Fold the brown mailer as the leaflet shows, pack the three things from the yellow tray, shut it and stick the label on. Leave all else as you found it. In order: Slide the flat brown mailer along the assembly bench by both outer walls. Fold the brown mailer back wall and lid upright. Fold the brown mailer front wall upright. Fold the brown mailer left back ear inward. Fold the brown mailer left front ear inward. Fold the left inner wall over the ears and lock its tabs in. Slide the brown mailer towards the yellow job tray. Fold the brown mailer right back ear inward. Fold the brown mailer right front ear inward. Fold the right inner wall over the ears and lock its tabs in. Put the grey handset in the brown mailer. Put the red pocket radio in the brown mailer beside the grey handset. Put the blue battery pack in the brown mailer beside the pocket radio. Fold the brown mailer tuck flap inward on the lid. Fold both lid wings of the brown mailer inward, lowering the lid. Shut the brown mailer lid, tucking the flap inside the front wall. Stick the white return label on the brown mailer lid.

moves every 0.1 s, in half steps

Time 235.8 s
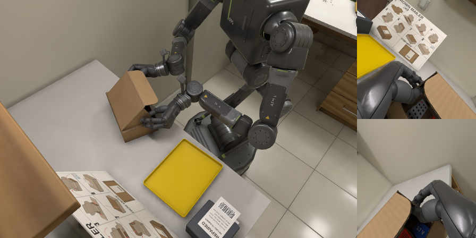C554 R445684430436527428425498566000t517542623i520556626m508556624r490542556l478542551e506685524 L467685383404527497497501600000t519459624i527444627m507445625r490457556l478458550e576682367

hold
hold
hold
Rt501525488i500484493m497489494 L497510506502498496500
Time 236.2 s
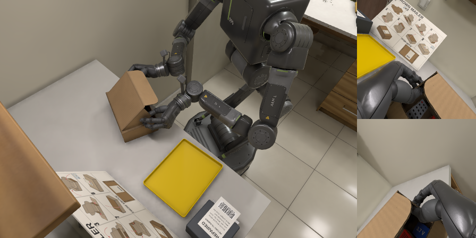C554 R444684430435527429426497567000t517541623i520555626m508556624r490542556l478542551e506685523 L467685383404527497497501600000t519459624i527444627m507445625r490457556l478458550e576682367

Rt500509497i500495498m499496498 L497510508502490496500
Rt500499500i500501500m501500500
Rt500499500i499501500m501502500 L497508506503500494500t502467482i492523491
Rt500498500i499501500m501502500 L497508506
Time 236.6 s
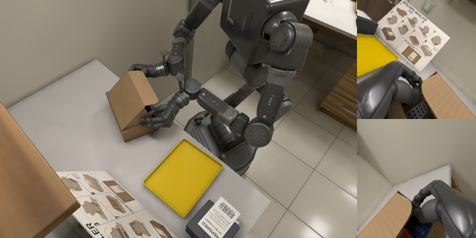C554 R445684430436527428425498566002t517540624i520557626m508556624r490542556l478542551e506685523 L467685383404527491490501600000t519459624i527445627m506446625r490457556l478458550e574684371

Rt500498500i499502500m500503500
Rt500494500i499506499m501506500r500499502l500499501
Rt499488500i501511499m500511501r500497503l500500503
Rt499483501i502514500m501515501r500498506l500499504
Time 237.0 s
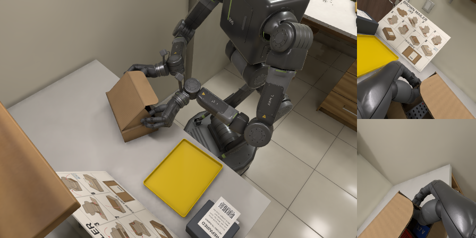C554 R445684430436527428425498566014t516534624i520562625m508563624r490541557l478541552e506685524 L467685384404528490490500599000t518459624i523445627m506446625r490457556l478458550e573684371

Rt499481501i502517500m500516501l501498506
Rt500481500i502518500m500517500r500500503
Rt500485500i502514500r500500502l500499502
Rm498507500r500500502l500500502
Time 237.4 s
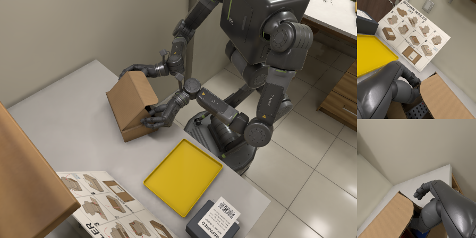C554 R444684430436527428425498566057t515512625i523583626m508584625r490540562l478540558e506685524 L467685384404528490490500600000t518459624i523445627m506446625r490457556l478458550e573684371

Ri501503500r500500502
Rr500500502
R504500504r500500502
R520500518l501499501 L497508506500498498500t503466481i496521491
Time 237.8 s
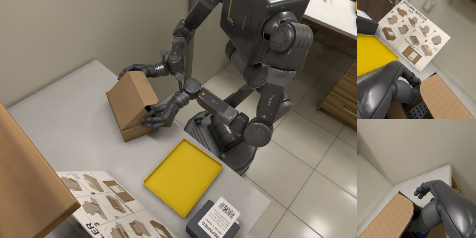C554 R445684430436527428425498566064t515507625i524586626m506586625r490540565l478540559e506685524 L467685384404528490490500600000t518459624i523445627m506446625r490457556l478458550e573684371

R537496534 L497508508500492498500
R537486546506494499500 L497508508502488496500
R529476551512486497500e493482568 L495506508502486496500
R507470543519480496500e472466569 L495504508500486498500
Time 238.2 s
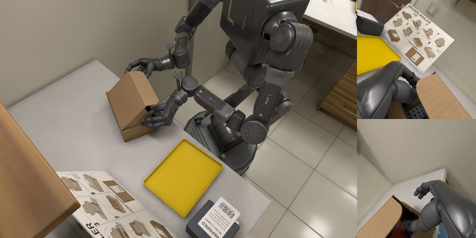C554 R451683437438530427423496564064t515507625i524586626m506586625r490540566l479539560e508684534 L467686384405528483483500598000t518459624i524445627m506446624r490457556l478458550e570687376

R491470531525474495500e461454564 L495504508500486498500e486512533
R481470524527470495500e455446560 L495504506500486498500e488516539
R483472524527470495500e455440560 L497506506500488498500i495519492
R483470524527470493500 L498506504502492498500
